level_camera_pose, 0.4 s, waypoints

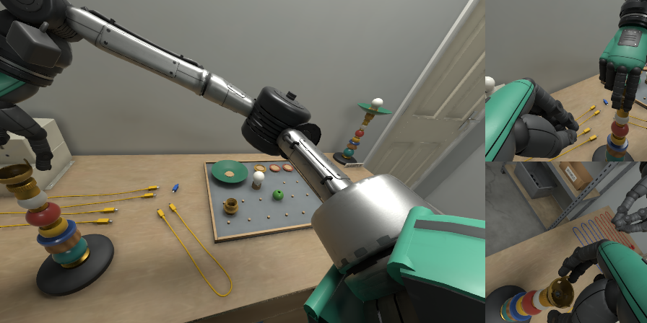R -307 199 202, 0 100 2, -75 1 -66, 43, tips 15 18 124, 24 76 126, 6 76 125, -10 41 66, -21 40 58. L -458 155 126, 59 79 19, -1 25 -97, 0, tips 14 -43 124, 22 -52 126, 4 -52 125, -12 -51 122, -28 -53 109. Base. Head -41 24. Camera 473, 8 55 83, 99 -15 0
R423550301500600502425501434043t500500500i500500500m500500500r500500500l500500500 L385539281559579519499525403000t500500500i500500500m500500500r500500500l500500500 B500500500 E500500

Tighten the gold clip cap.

R423550300500600500465500406043t500499500i500501500r500500499l500499501 Lt501496499i499504499r500499500
